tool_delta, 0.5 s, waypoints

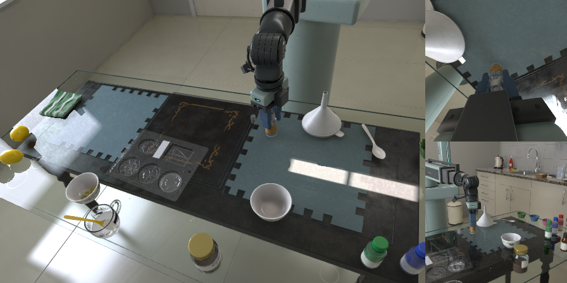R 59 572 568, 0 100 0, -70 0 -71, 31. Camera 628, -14 74 66, 98 18 0

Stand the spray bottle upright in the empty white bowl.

R501501477500500500497
